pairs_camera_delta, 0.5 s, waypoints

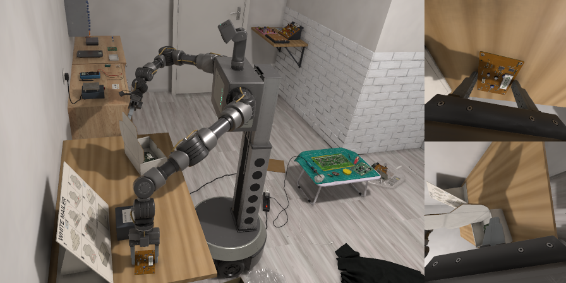R -463 -127 1994, -23 92 -31, -33 23 92, 0. L -255 447 1359, -3 98 22, 99 -1 16, 74. Base. Camera 1139, 8 -84 -53

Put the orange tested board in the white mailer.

R: position x=+0 y=+0 z=+0 | L: position x=+3 y=-40 z=-26 grip=-4 | base forward=+0 left=+0 turn_left=+0.0
